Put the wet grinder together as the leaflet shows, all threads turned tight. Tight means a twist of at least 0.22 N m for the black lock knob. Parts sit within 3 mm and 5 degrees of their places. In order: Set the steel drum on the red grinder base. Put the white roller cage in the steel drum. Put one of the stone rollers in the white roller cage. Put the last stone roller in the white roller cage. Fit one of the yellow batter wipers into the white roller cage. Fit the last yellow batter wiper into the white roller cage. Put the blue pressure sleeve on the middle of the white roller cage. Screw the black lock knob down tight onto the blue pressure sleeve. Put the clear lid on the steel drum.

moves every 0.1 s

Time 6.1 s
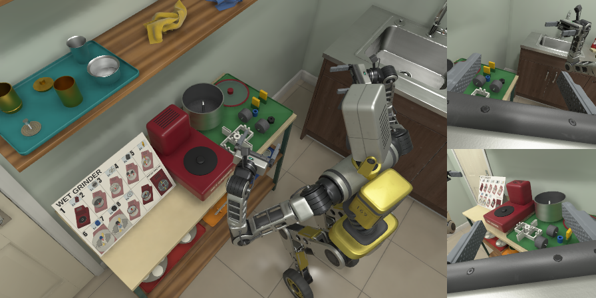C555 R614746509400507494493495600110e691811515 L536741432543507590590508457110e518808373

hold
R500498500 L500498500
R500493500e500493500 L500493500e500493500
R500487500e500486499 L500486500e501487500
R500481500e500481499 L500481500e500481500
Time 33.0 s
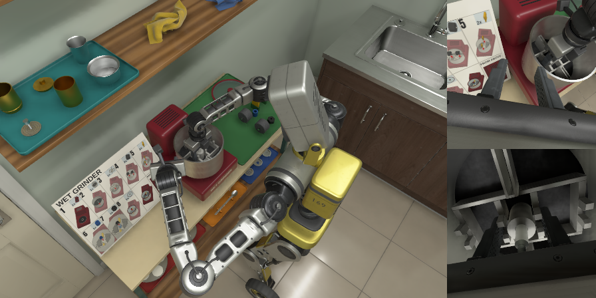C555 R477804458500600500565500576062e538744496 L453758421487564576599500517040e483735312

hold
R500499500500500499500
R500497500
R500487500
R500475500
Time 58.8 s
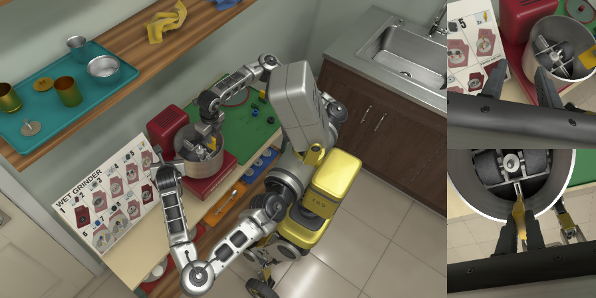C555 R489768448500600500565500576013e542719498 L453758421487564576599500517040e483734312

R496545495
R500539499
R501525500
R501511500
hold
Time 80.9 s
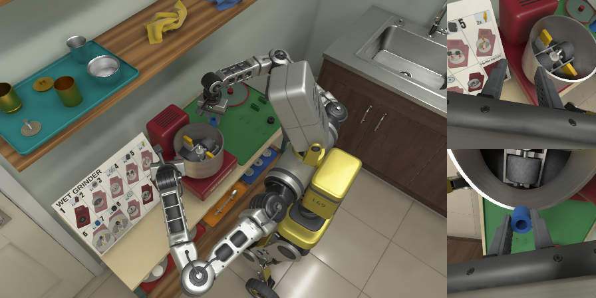C555 R490773475501600500405501532026e552725511 L453758421487564576599500517040e483734312

R468505460500492501500
R470513463500492501500
R478521473500495500500
R487523485500498500500
R495515494
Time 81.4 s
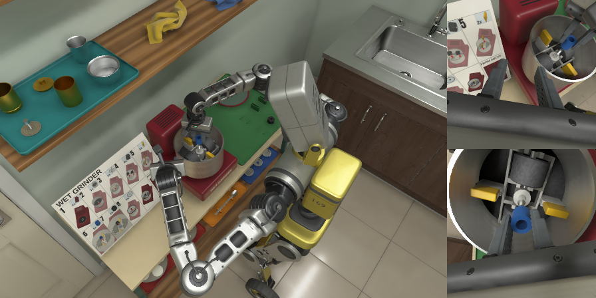C555 R477780458501600500402501522026e538729496 L453758421487564576599500517040e483734312

R499505499500500501500
hold
hold
R500500500
hold
R501503500
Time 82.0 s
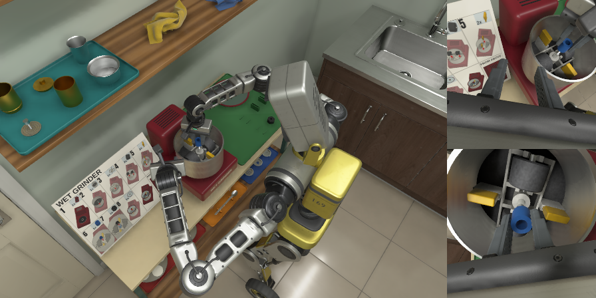C555 R476782458500600500402500522026e538730496 L453758421487564576599500517040e483734312

R501508499
R501512499
R500514499
R500515500
R500515500
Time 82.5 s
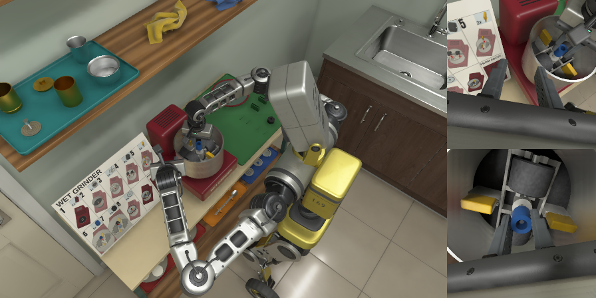C555 R477789458500600500402500522026e538733496 L453758421487564576599500517040e483734312

R500515500
R500514500
R500511500
hold
hold
hold
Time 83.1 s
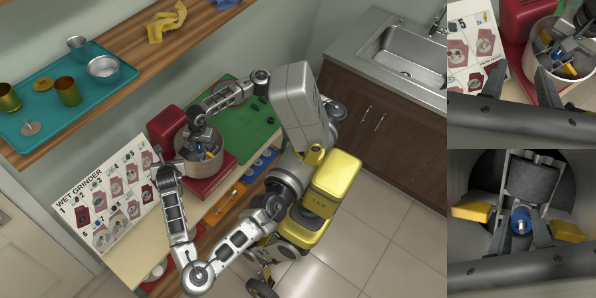C555 R477794458500600500402500522026e538736496 L453758421487564576599500517040e483734312

R500501500500500500511
hold
hold
hold
R500492500
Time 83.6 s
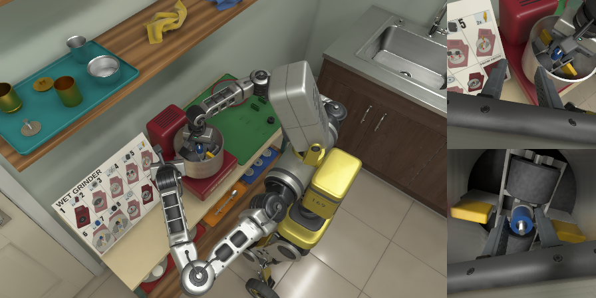C555 R477794458500600500402500522037e538736496 L453758421487564576599500517040e483734312

R500480501
R503467504500499500500
R511459509500497500500
R521463517500494500500
R532476527500491500500
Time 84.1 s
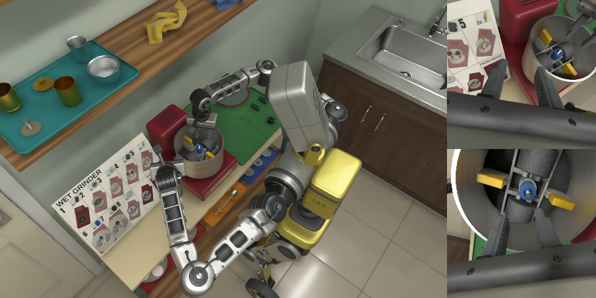C555 R483776463499600500401499515037e542728501 L453758421487564576599500517040e483734312

R539490533500489499500e534493535
R541498535500489499500
R541504534500489499500
R541508534500489499500
R541511534500489500500
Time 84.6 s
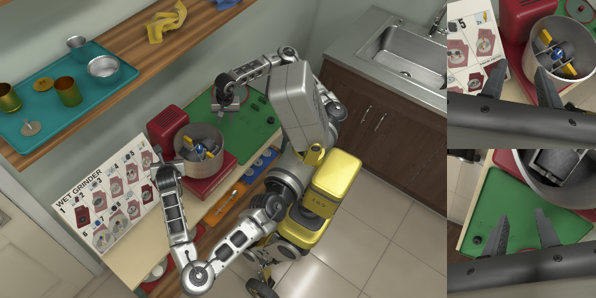C555 R505777482500600500400500494037e564728520 L453758421487564576599500517040e483734312

R541513534500489500500
R540515533500489499508
R539517533500489499500
R539519533500489499512
R539520533500489499500e551509507
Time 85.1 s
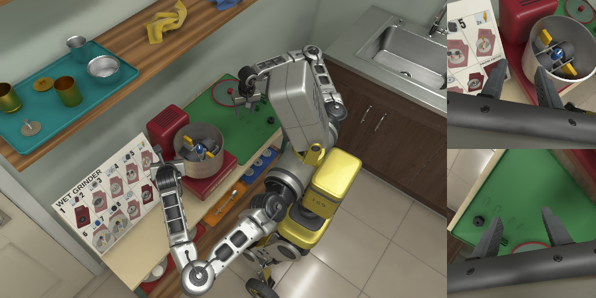C555 R527786501500600500404500473056e591735530 L453758421487564576599500517040e483734312

R538521532500489500500e548509502
R536523531500489500500e548509499
R536525530500489499500
R535527529500488499500
R533530528500488500500
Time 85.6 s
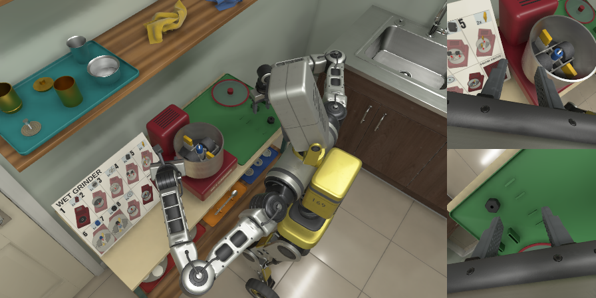C555 R547800518500600499412500453056e616740529 L453758421487564576599500517040e483734312

R532534527500489500500
R529537525501489500500
R526541522501489500500
R519540516500492500500
R511535509500496500500
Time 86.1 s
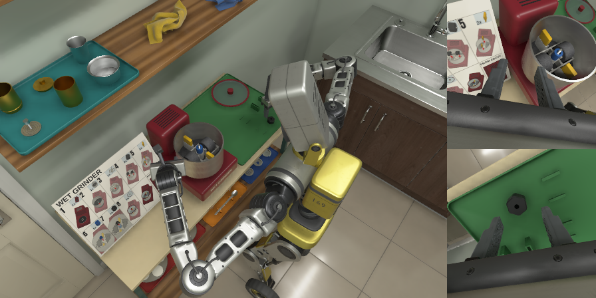C555 R560821529500600499421500438056e629743525 L453758421487564576599500517040e483734312

R505524505
R502511502
hold
hold
R500508500
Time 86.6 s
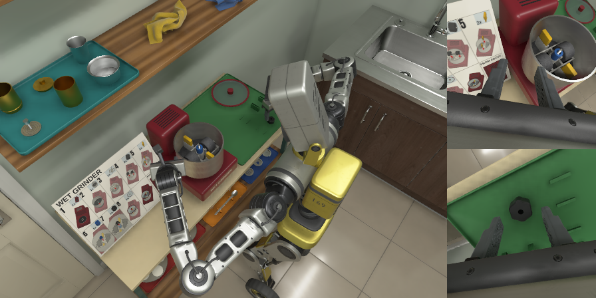C555 R561826530500600500422500438056e628744525 L453758421487564576599500517040e483734312

R501516499
R501519499
R501518499
R500512500
R500506500
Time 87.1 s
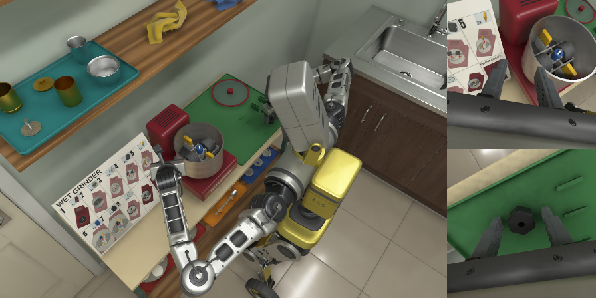C555 R562834530500600500421500438056e626747525 L453758421487564576599500517040e483734312

hold
R500500500
R500499500500500500460
R500500500500500500460
R500500500500500500460
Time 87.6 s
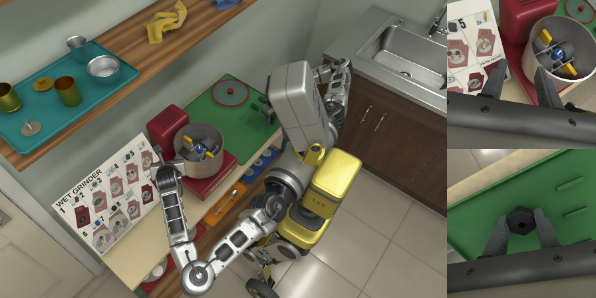C555 R562834530500600500421500438036e626747525 L453758421487564576599500517040e483734312

R500500500500500500490
R500498500500500500490
R500488500500500500490
R499476500500499500500
R497464498500498500500
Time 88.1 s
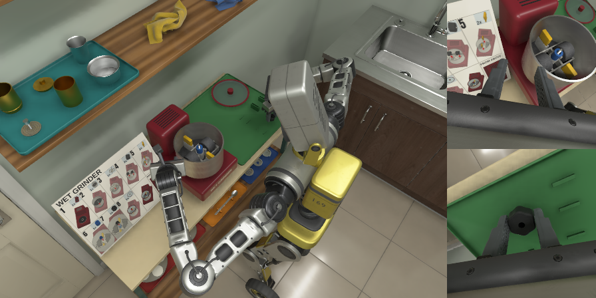C555 R561827529500600500422500437035e628745525 L453758421487564576599500517040e483734312

R494457495500496500500
R486454489500492500500
R479456482500488500500e487491506
R473460477500486499500
R469463475500486499500
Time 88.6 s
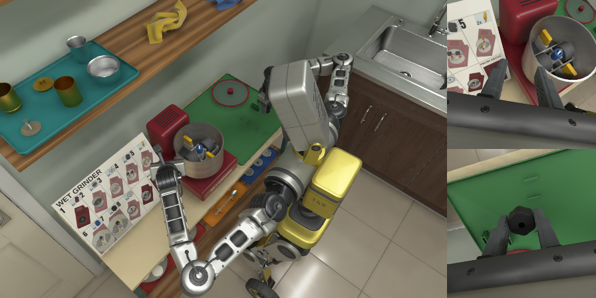C555 R551803521500600501436501423035e624741526 L453758421487564576599500517040e483734312

R466467473499486500500
R465470471499486500500
R464473470500486500500e456488506
R463475470500486500500
R462477469500486500500
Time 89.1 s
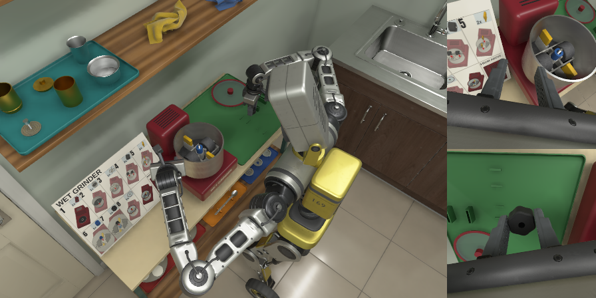C555 R532788504501600500459501409035e601736530 L453758421487564576599500517040e483734312

R461479468500486501500
R460481467499486501500
R461482467499486500500
R460484467500486500500
R459486467500486501500e453487480
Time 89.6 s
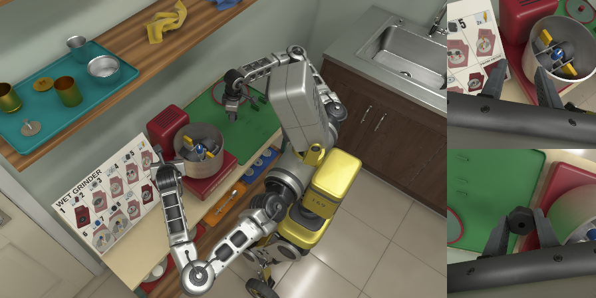C555 R510778486501600500484500401035e573731525 L453758421487564576599500517040e483734312

R459488466500486501500e454489476
R459490466500486501500e456493473
R459494466500486500500
R458497466500487500500
R459505466500487501500
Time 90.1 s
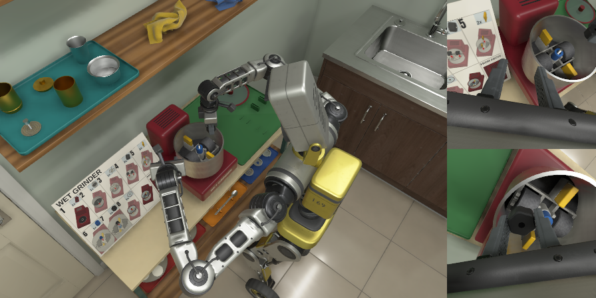C555 R487774467501600500510500401035e549727508 L453758421487564576599500517040e483734312

R462513468500487501500
R472521477500492501500
R483524487500497501500
R492516495
hold
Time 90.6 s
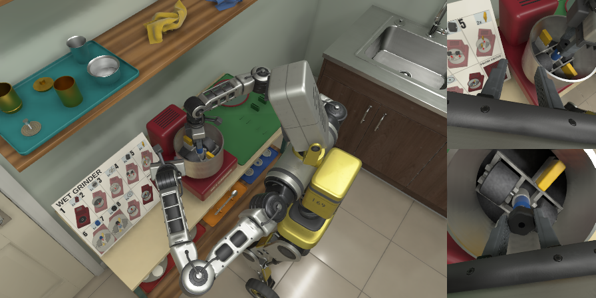C555 R476783458500600500520500402035e538732496 L453758421487564576599500517040e483734312

hold
hold
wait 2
R501501501
hold
hold
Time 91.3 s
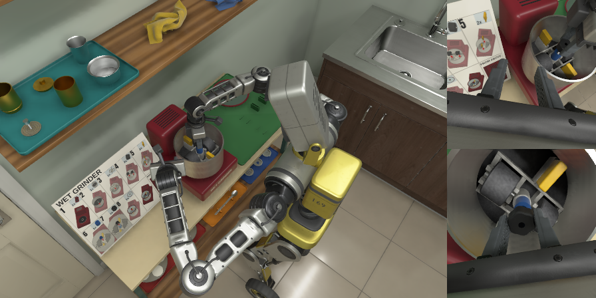C555 R477784458500600500520500402035e538732496 L453758421487564576599500517040e483734312

hold
R501503500
R501506500
R501508500
R501508500
R500505500
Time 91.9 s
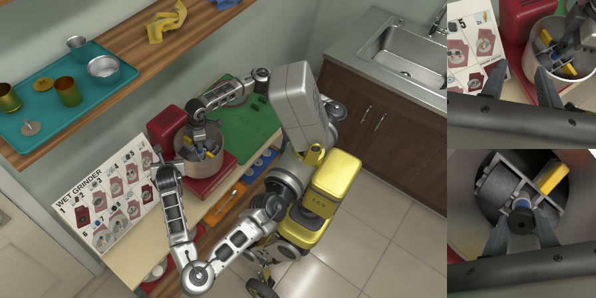C555 R477787458500600500520500402035e538734497 L453758421487564576599500517040e483734312

hold
hold
hold
R500502500500522500500
R500502500500544500500
R500502501500553500500
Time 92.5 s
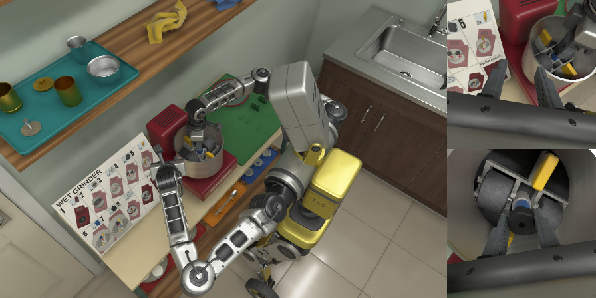C555 R477787458500600500489500401035e538733497 L453758421487564576599500517040e483734312

R500502501500554500500
R500502501500554500500
R500502501500554500500
R500502501501554500500
R500502502501554500500
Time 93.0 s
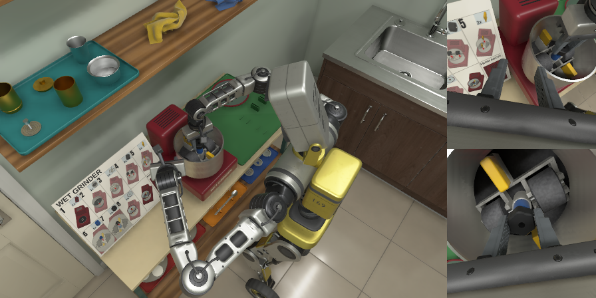C555 R477787458500600500410500456035e538733496 L453758421487564576599500517040e483734312

R501502502500554500500
R501502502500554500500
R501502502500554500500e500495500
R501502502500554500500
R502502502500554500500
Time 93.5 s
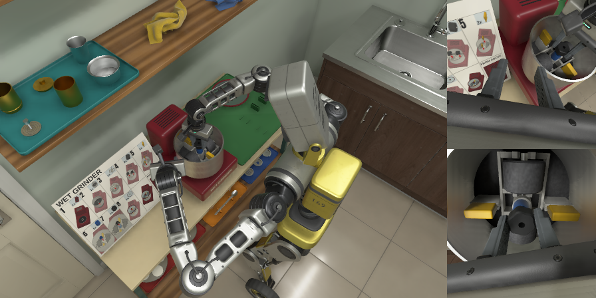C555 R477787458500600500414500552035e538731496 L453758421487564576599500517040e483734312

R502502502500554500500
R502502502500554499500
R502502501500554499500
R502502501500554499500
R502502501500554499500
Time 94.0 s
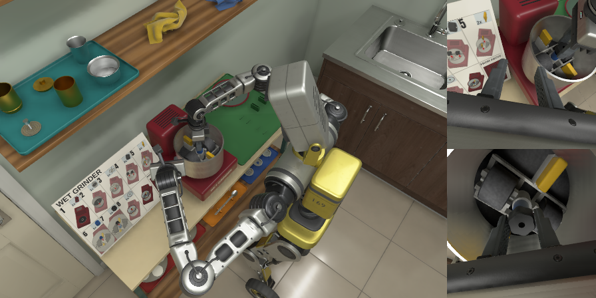C555 R476787458499600500498500600035e538729496 L453758421487564576599500517040e483734312

R503502501500554499500
R503502500500554499500
R502502500500554499500
R502502500500554500500
R502502500500554500500
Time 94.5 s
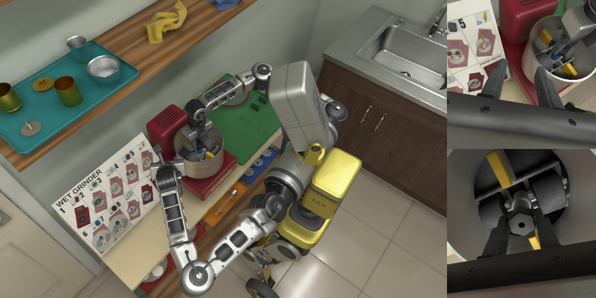C555 R477787458499600501583500555035e538727496 L453758421487564576599500517040e483734312

R502502500499554500500e501494500
R502502499499554500500
R501502499499554500500
R501502499500554500500
R501502499500550500500
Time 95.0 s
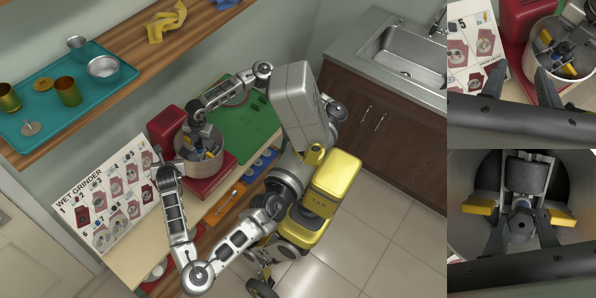C555 R477787458500600501591500459035e538724495 L453758421487564576599500517040e483734312

R501502500500531500500
R501502500500512500500
hold
hold
R500502500500500500510
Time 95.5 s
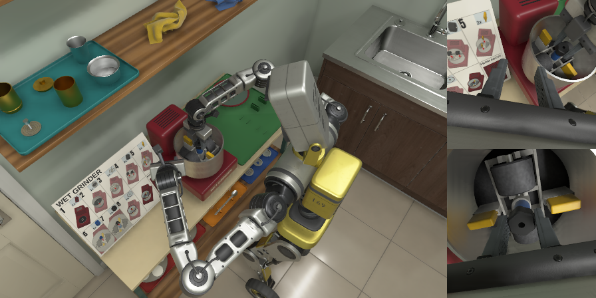C555 R477787458500600500576500435035e539723495 L453758421487564576599500517040e483734312

hold
hold
hold
R500499500500496500500
R500499500500478500500
